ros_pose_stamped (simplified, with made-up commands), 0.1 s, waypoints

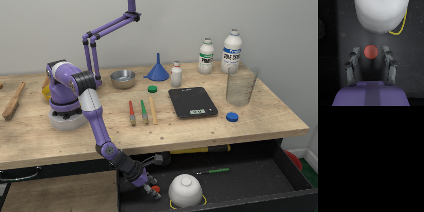R 406 10 769, 38 41 -83, 73 -68 0, 51. Camera 767 -465 1513, -49 67 -55, 81 59 0
pose: {position: {x: 0.4058, y: 0.0104, z: 0.7686}, orientation: {x: -0.877, y: -0.383, z: -0.267, w: 0.118}}
gripper: {position: 0.0510}

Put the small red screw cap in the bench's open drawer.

pose: {position: {x: 0.4058, y: 0.0104, z: 0.7886}, orientation: {x: -0.875, y: -0.386, z: -0.267, w: 0.122}}
